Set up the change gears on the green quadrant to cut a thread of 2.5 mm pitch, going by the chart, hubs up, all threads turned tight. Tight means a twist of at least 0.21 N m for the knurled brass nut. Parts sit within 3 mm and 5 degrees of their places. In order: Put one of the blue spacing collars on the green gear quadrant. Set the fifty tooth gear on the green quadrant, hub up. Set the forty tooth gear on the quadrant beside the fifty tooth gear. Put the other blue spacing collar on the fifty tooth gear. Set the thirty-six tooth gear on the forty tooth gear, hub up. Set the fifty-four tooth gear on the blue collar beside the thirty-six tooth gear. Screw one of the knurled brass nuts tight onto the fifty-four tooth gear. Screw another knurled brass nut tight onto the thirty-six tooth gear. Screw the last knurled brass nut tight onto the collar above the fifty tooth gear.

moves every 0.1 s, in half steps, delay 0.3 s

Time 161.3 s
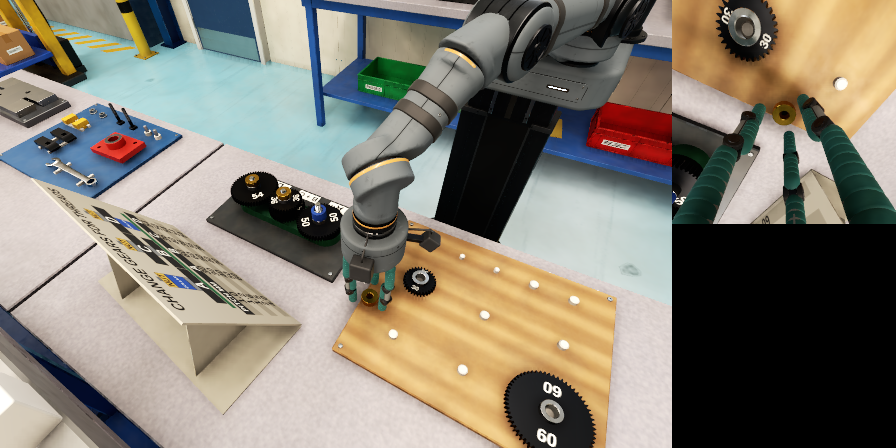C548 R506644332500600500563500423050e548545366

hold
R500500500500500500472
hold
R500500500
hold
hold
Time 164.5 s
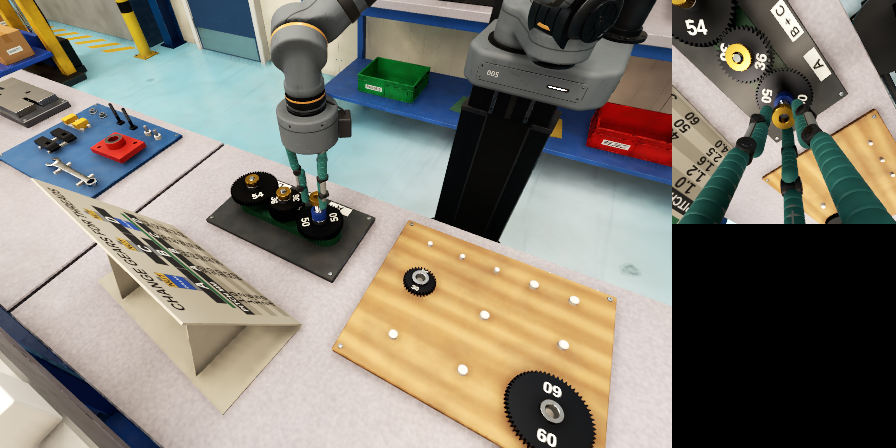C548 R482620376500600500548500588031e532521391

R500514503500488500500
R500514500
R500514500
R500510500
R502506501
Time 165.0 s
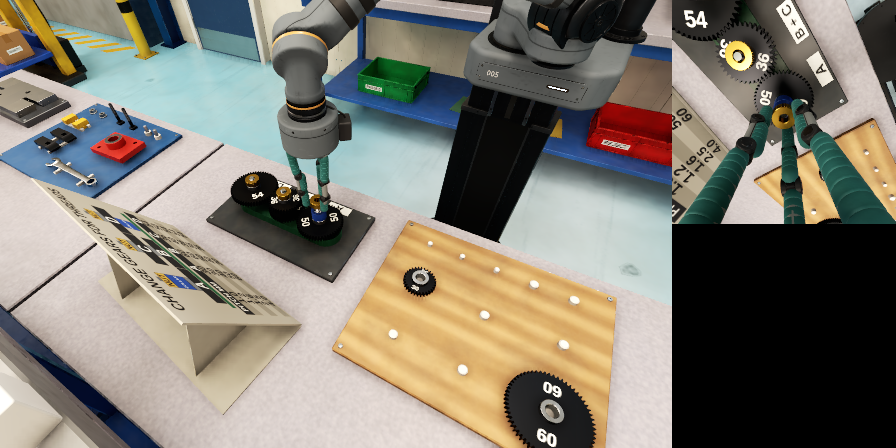C548 R482624376500600500540500592031e531522391

R502504501
hold
hold
R502504501500544500500
R502504501500588500500
R502504501500604500500e508516499
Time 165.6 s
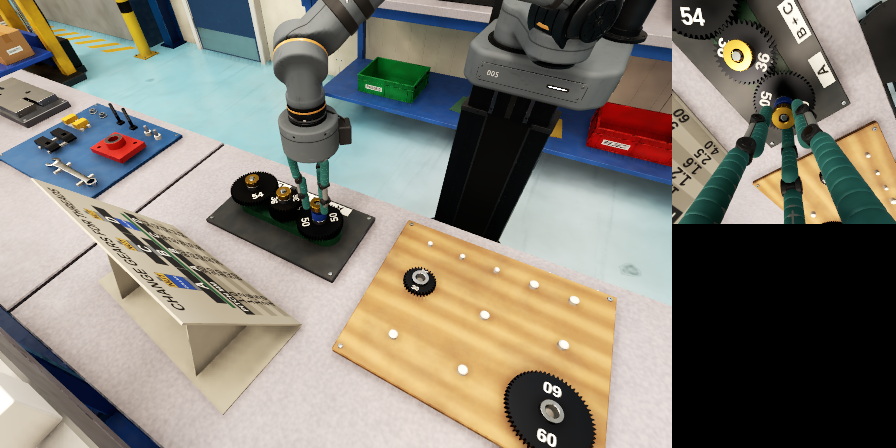C548 R482625376500600500540500592031e530523391

R502504501500606500500
R502504501500608500500
R502504501498606499500
R502504501498606499500e509518502
R502504501498606499500
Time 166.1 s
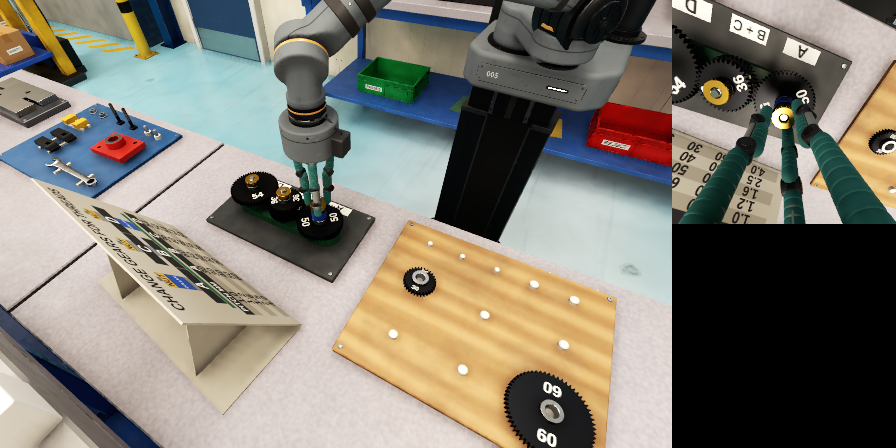C548 R482625376500600500590500544031e532525391

R502504501500606500500
R502504501500606500500
R502504501500606500500
R502504501497608500500
R502504501497608500500e507518504
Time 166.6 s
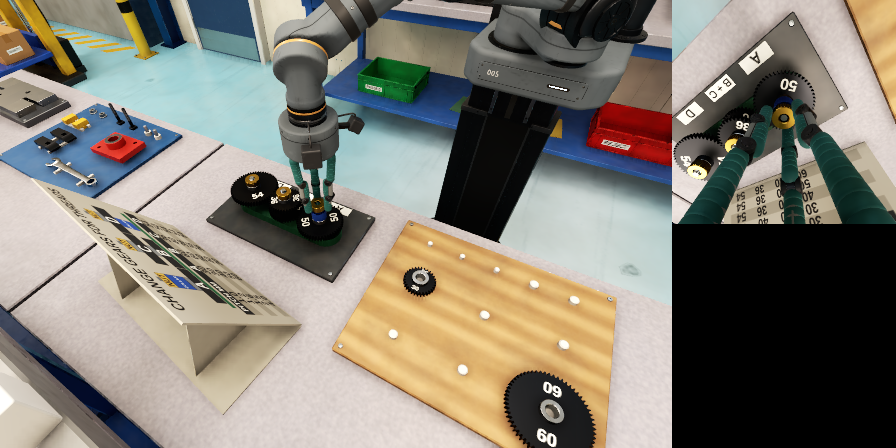C548 R482625376500600500586500450031e533529391

R502504501500606500500
R500504500500606500500
R502504501498606499500
R500504503497606500500
R500504503497608500500
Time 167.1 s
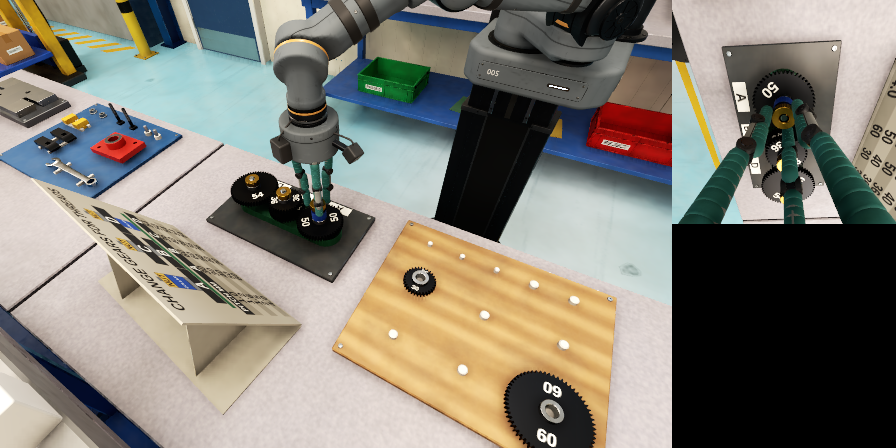C548 R482626376500600500505500400031e535532391

R502504501500608500500e506520500
R502504501500606500500
R502504501500606500500
R500504503498606499500
R500504503498608499500
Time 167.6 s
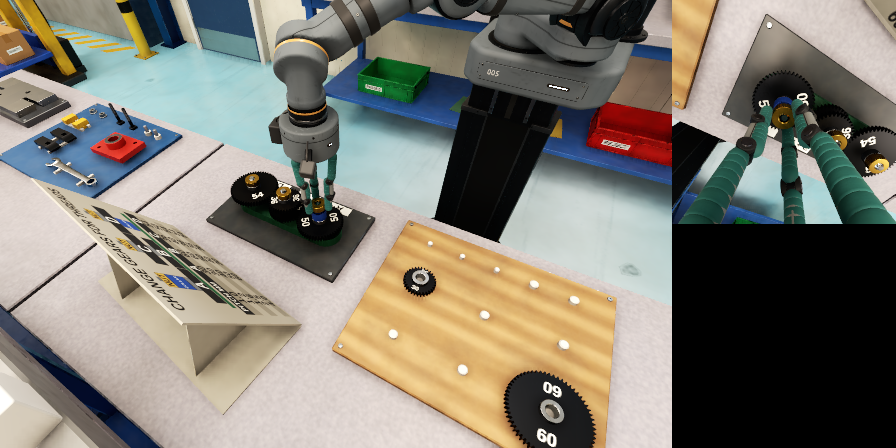C548 R481626376500600500420500441031e536535391

R500504503500606500500
R502504501500606500500
R502504501500606500500
R500504503500608500500
R500504503499600502500
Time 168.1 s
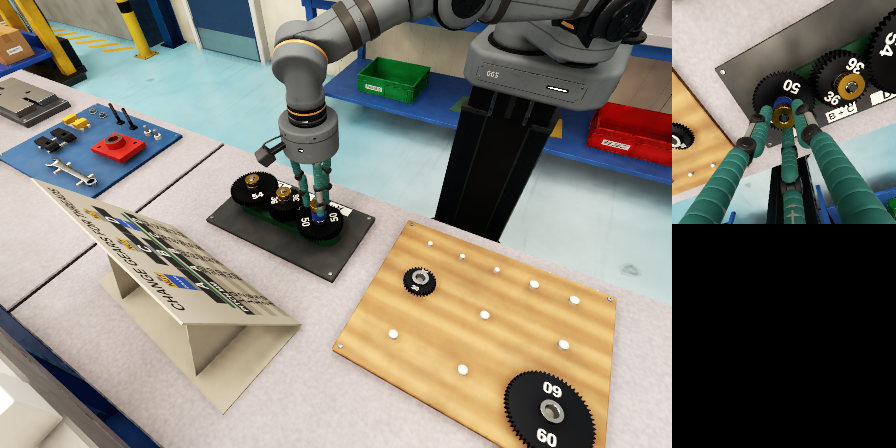C548 R481626376500600500406500534031e536538391

R500504503499562502500
R502504501500524500500
hold
Re499516502
Re499516502
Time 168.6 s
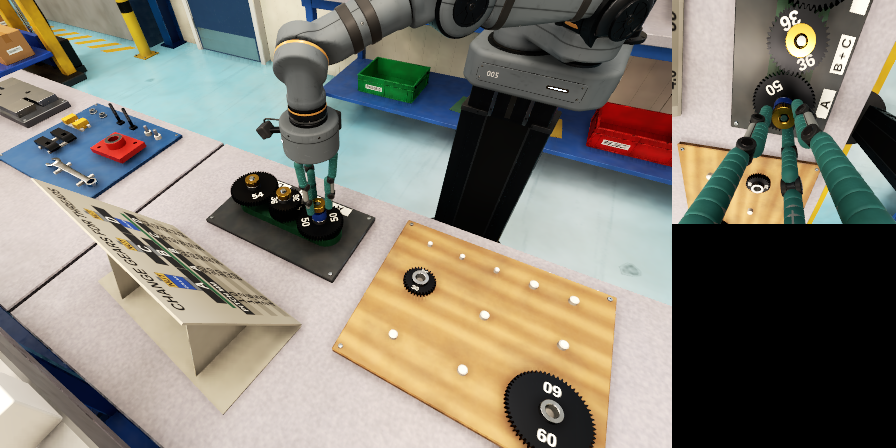C548 R481626376499600500464500593031e537541392

hold
hold
R502504501500498500510
R500504500500490500506
R500502500501454498500
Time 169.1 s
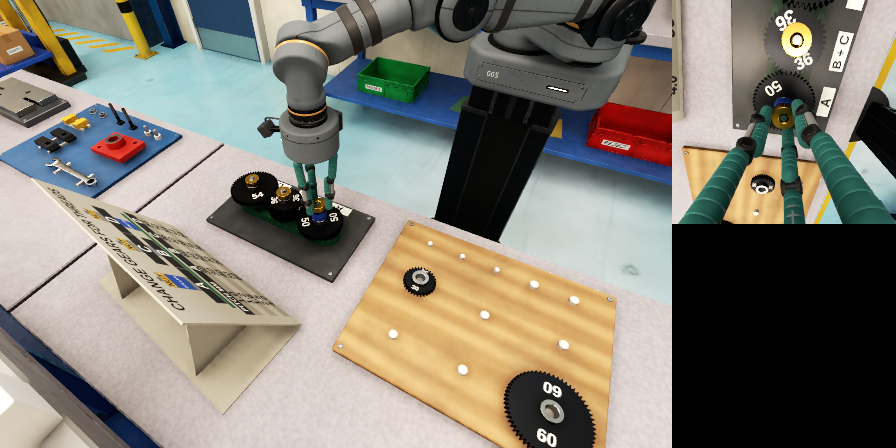C548 R481626376500600500466500594031e537542392

R500498500501414498500e494494498
R499498502500396500500
R500500500500392500500
R500500500500394500500
R498500499500394500500
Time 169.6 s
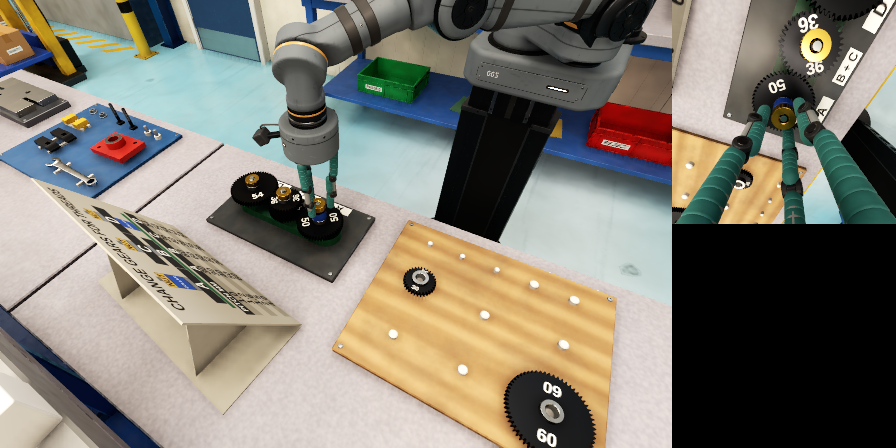C548 R481626376500600500429500570037e537541392

R499500502502394501500
R500500500502394501500
R500498500500394500500e497494500
R500498500500394500500
R500500500500394500500
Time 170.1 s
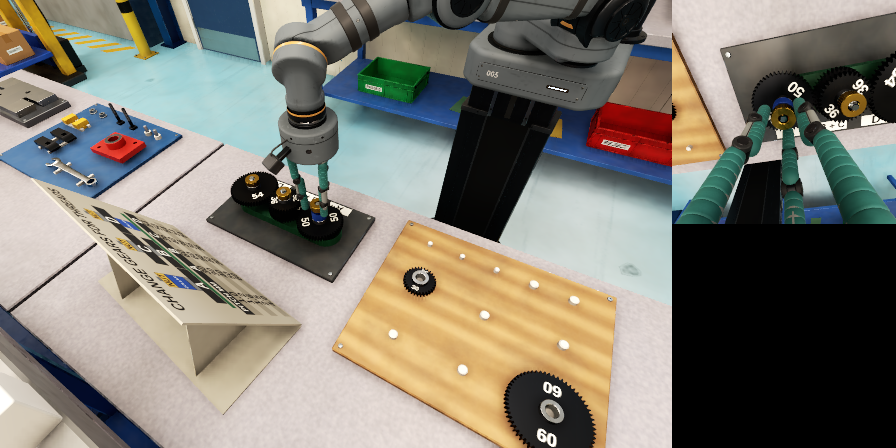C548 R481626376500600500401500488037e536537391

R500500500501394498500
R498500499501394498500
R500500500500394500500
R500500500500394500500e497492500
R500498500500394500500
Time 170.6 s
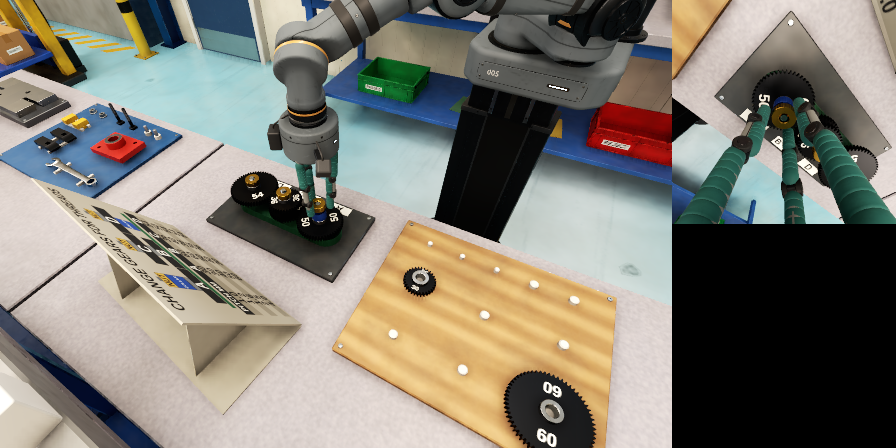C548 R481626376500600500456500410037e535533391

R500500500500394500500
R500500500500394500500
R500500500502392501500
R500500500502394501500e494496498
R500500500501394498500
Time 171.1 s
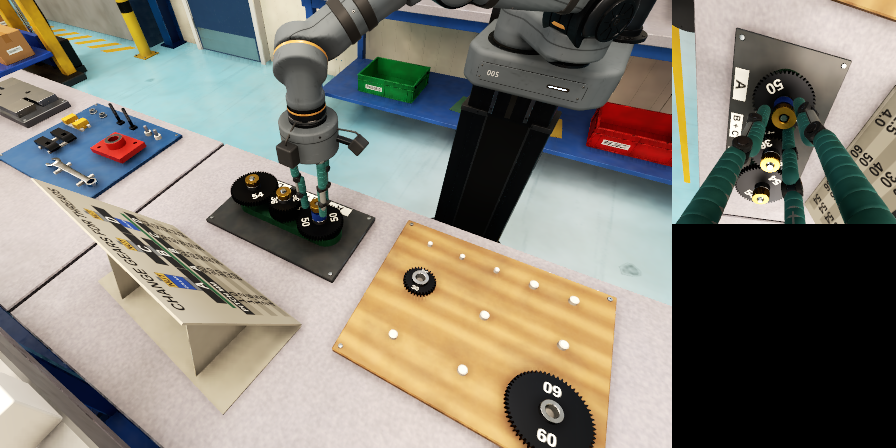C548 R481626376500600500552500414037e534530391

R500500500501394498500
R500500500500394500500
R500500500500394500500
R500498500502394501500e496490499
R500498500502400501487
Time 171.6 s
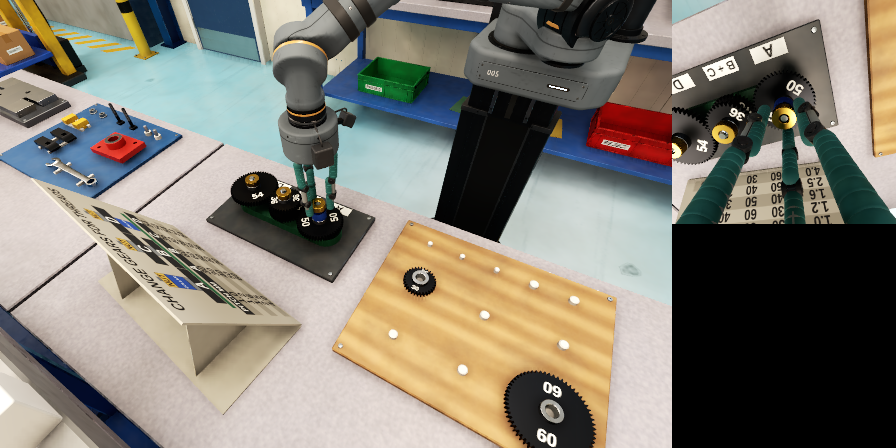C548 R481626376500600500600500498037e532527391

R500500500500436500500
R500500500500482500500
R500500500500540500500
R499500502500588500500e506514500
R499500502500608500500
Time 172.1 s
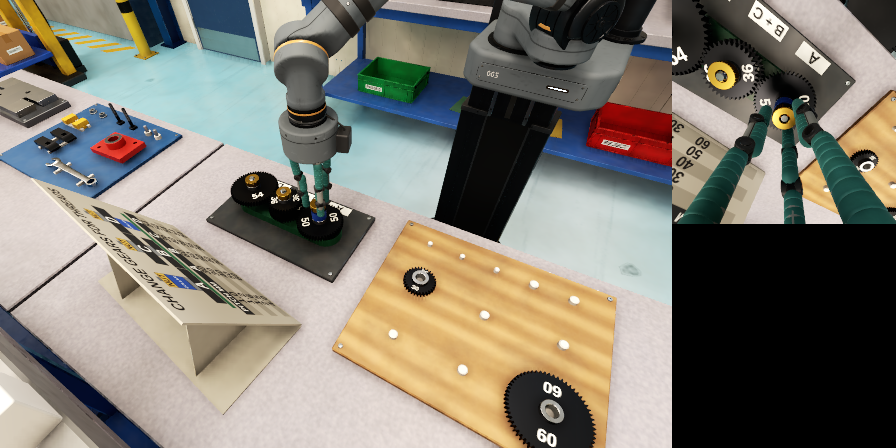C548 R482626376500600500565500576031e531524391

R499500502500612500490
R499500502500612500500
R499500502499612502500e507512501
R499500502499610502500
R499500502499610502500
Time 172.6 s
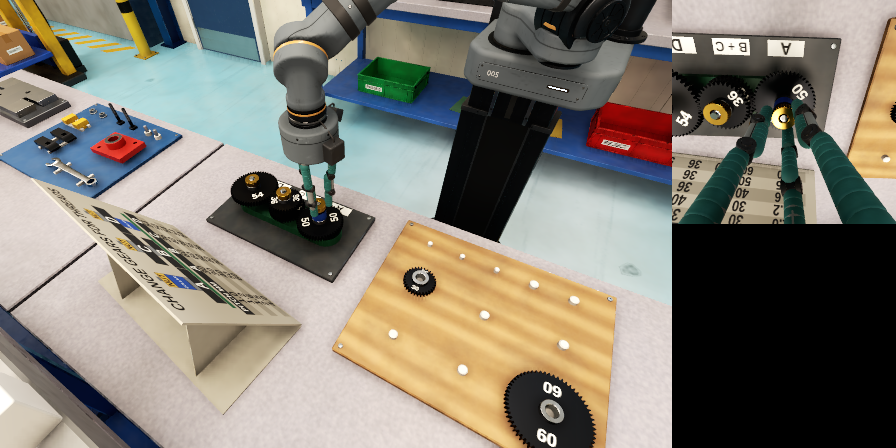C548 R482626376500600500599500512031e532527391

R499500502497612500500e507516504
R499500502499612502500
R499500502499610502500
R499500502499610502500
R499500502499612502500
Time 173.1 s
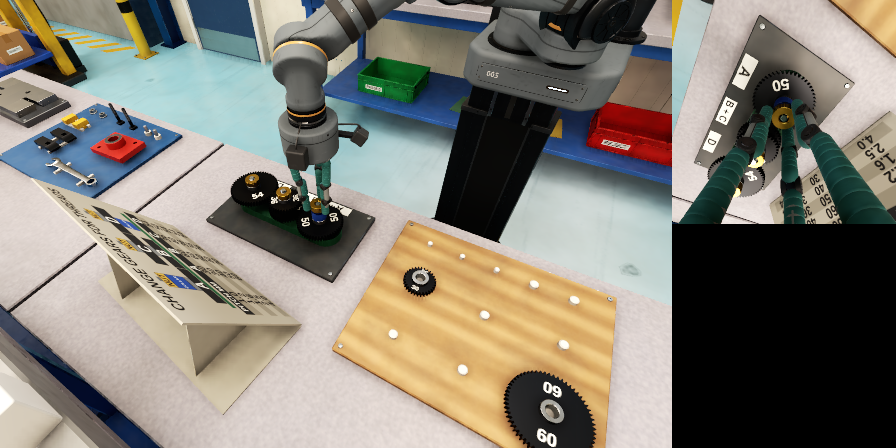C548 R482626376500600500560500420031e533530391

R499500502499612502500e507518501
R500500500499612502500
R499500502499612502500
R499500502499610502500
R499500502500610500500
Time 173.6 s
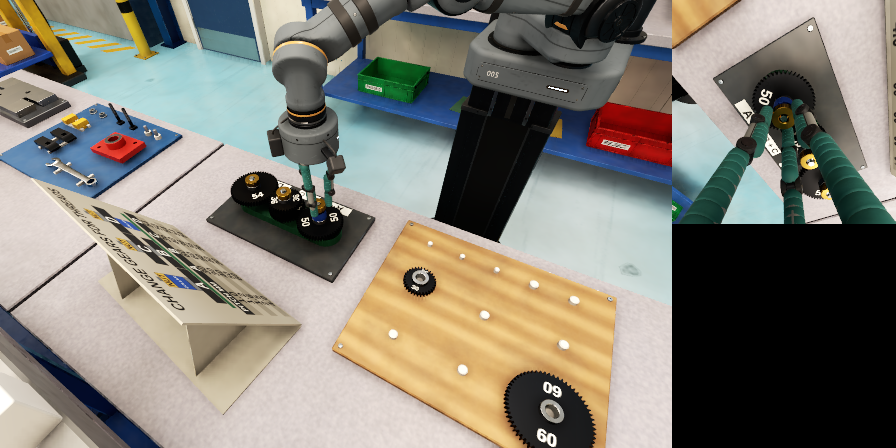C548 R481626376500600500462500408030e535533391

R500500500500612500500
R500500500499612502500
R500500500499610502500
R500500500500610500500
R500500500500612500500
